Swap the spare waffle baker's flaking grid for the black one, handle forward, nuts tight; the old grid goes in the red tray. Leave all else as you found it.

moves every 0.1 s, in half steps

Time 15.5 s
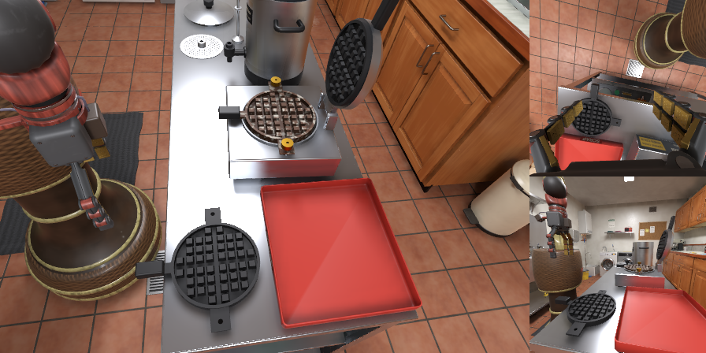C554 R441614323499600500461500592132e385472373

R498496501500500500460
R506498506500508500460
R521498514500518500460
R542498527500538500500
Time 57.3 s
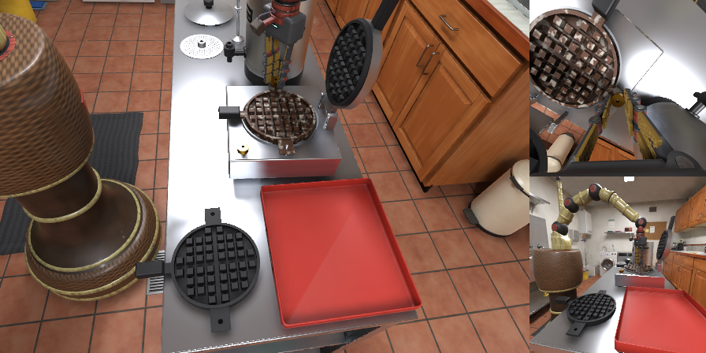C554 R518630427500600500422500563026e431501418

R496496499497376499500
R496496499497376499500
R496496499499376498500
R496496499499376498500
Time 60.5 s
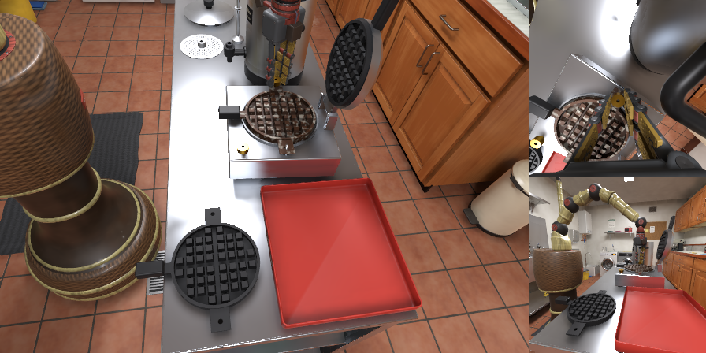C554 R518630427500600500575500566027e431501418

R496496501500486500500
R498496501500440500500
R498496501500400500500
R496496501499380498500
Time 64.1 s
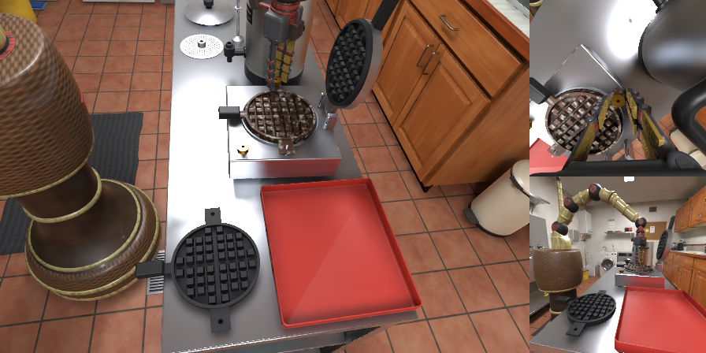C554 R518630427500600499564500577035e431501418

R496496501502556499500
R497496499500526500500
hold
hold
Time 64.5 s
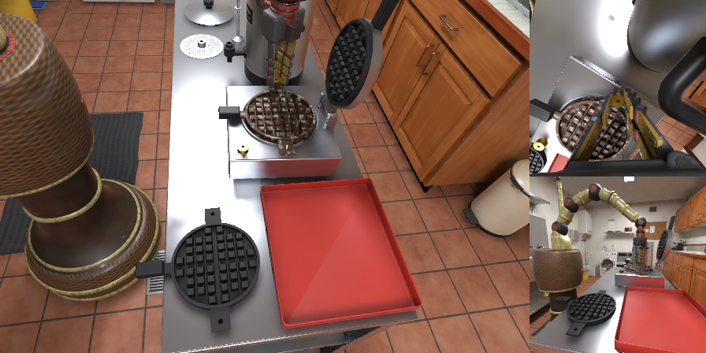C554 R518630427500600500576500565026e431501418

hold
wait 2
R498496501500450500500
R498496501500400500500
R496496501500378500500
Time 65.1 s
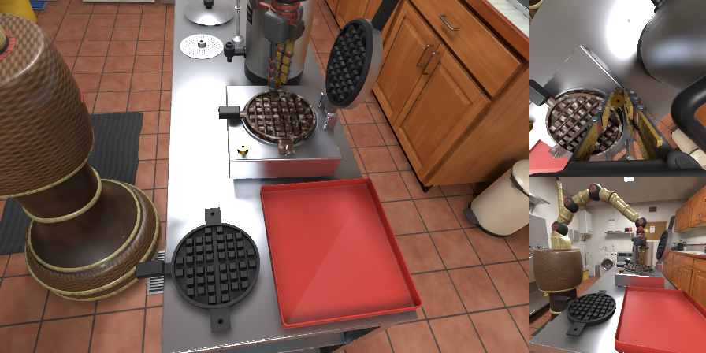C554 R518630427500600500550500587026e431501418

R496496501499378498500
R496496501499376498500
R496496501499376498500
R496496501498376501500
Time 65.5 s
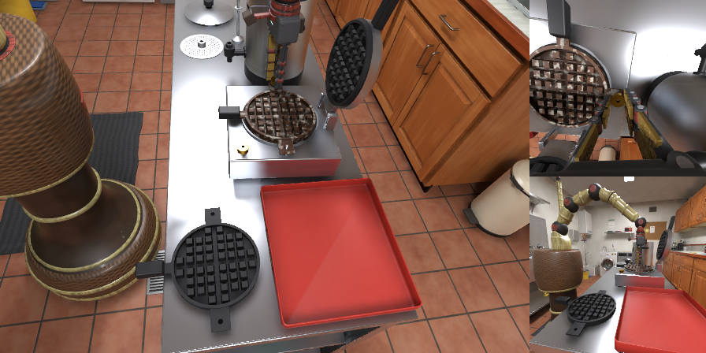C554 R518630427500600500464500593026e431501418

R496496501497376499500
R496496499499376498500
R496496499499376498500
R496496499497376499500
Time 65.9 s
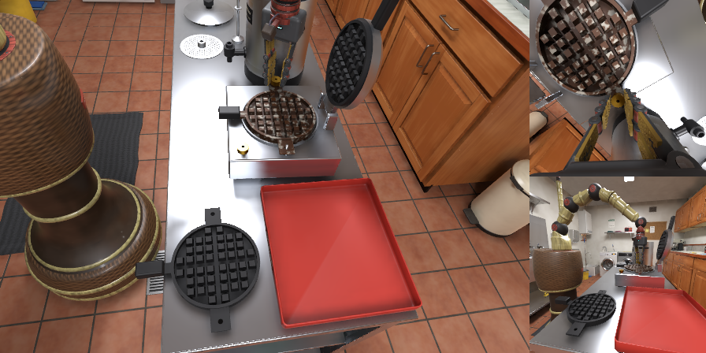C554 R518630427500600501408500540026e431501418

R496496499497376499500
R496496499497376499500
R496496499499376498510
R496496499499376498500
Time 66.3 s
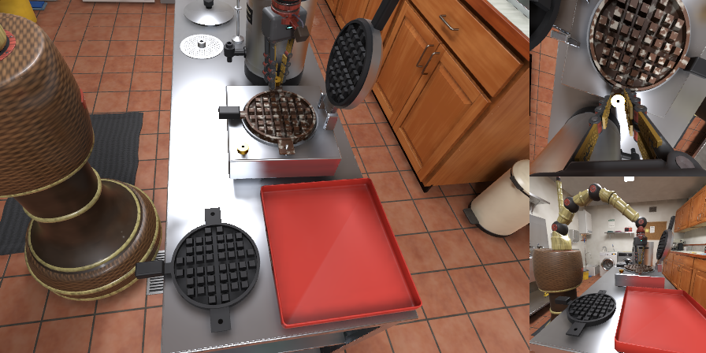C554 R518630427500600500417500444026e431501418

R496496499499382498500
R496496499499410498500
R498496501499452498500
R498496501500524500500
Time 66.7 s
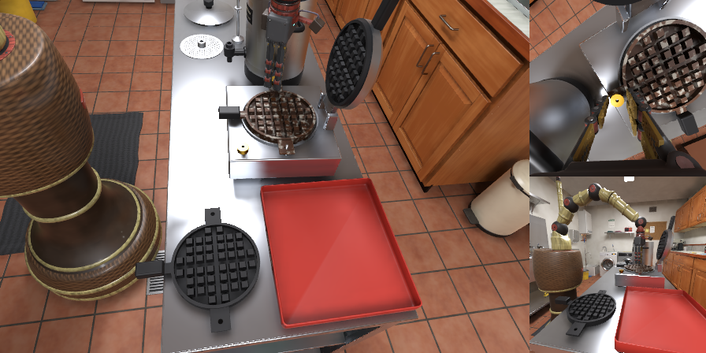C554 R518630427500600500467500405036e431501418

R498496501500586500500
R498496501500618500500
R498496501500624500500
R498496501501624502500
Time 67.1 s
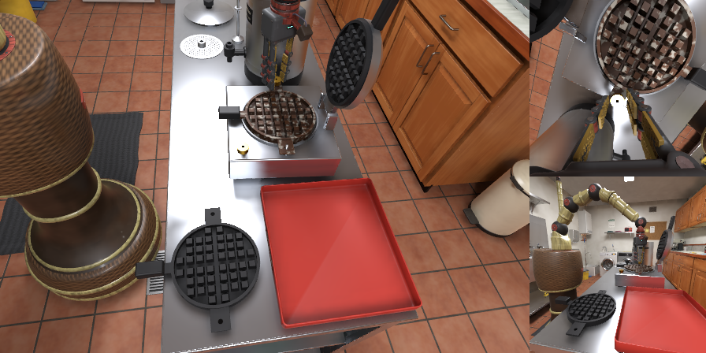C554 R518630427500600500412500452036e431501418

R498496501501624502500
R498496501500624500500
R496496501500624500500
R496496501500624500500
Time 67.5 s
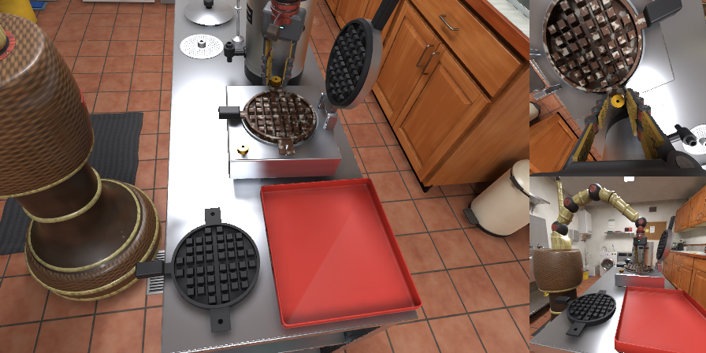C554 R518630427500600500408500539036e431501418

R497496499500624500500
R498496501500624500500
R498496501502624499500
R496496501502624499500
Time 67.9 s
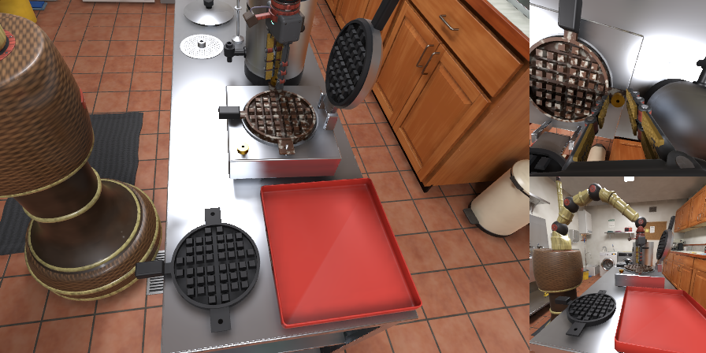C554 R518630427500600500473500596036e430501418

R496496499503624501485
R498496501501622502500
R498498501501618502500
R498498501500590500500
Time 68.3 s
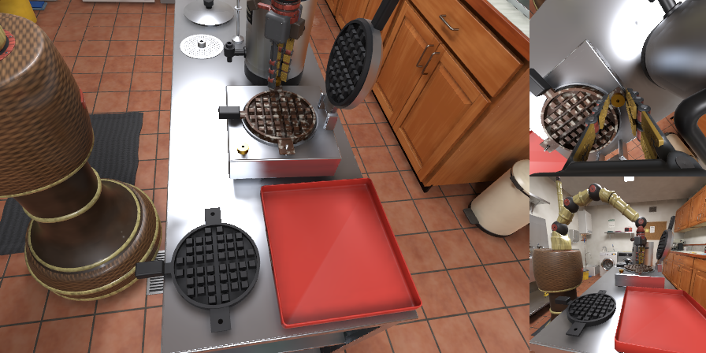C554 R518630427500600500557500582032e431501418

R496496499500554500500
R496496501500518500500
R496496501500486500500
R496494501499440498500
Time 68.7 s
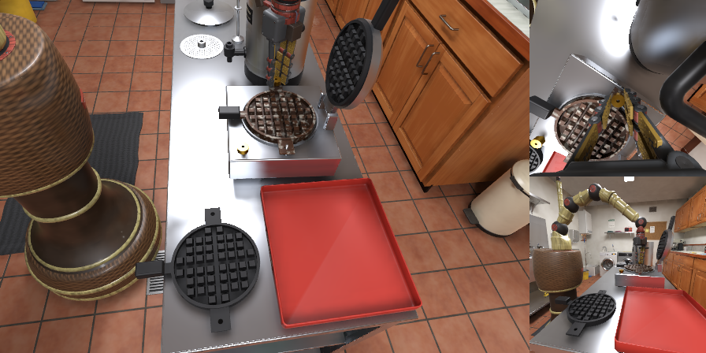C554 R518630427500600500572500570026e431501418

R496494501499400498500
R496494501500380500500
R496494501500376500500
R496494501500376500500
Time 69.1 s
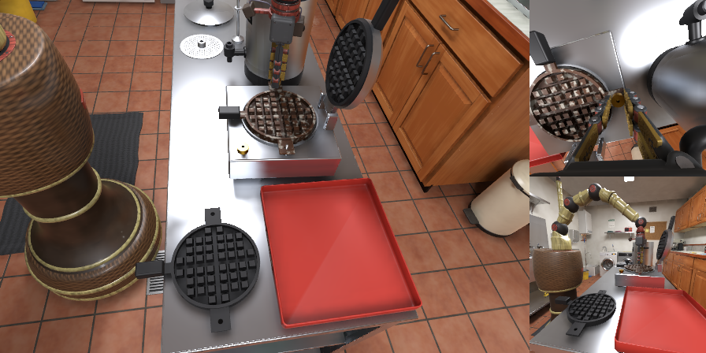C554 R518630427500600500500500600026e430501418

R496494501499376498500
R496494501499376498500
R496494501499376498500
R496494499497376499500
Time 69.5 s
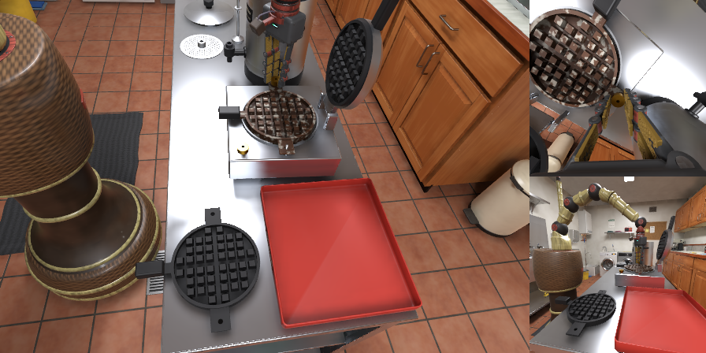C554 R518630427500600501429500571026e430501418

R496494499497376499500
R496494499497376499500
R496496499497376499500
R496496499497376499500
